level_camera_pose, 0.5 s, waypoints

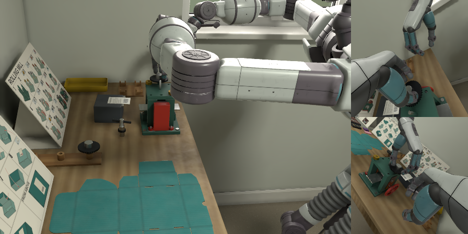R 37 560 1588, -12 99 -8, -83 -14 -54, 37, tips 21 29 153, 33 87 154, 9 86 154. L -30 557 1439, -2 100 6, 32 6 -94, 40, tips 25 -29 153, 34 -90 154, 9 -90 154. Base. Camera 758, 2 47 88, 100 -5 0
R509640647488599492417486446037t500500500i500500500m500500500 L492639610498600506532506406040t500500500i500500500m500500500 B500500500

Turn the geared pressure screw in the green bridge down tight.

L491639607502600496533495406045t496504500m500501500
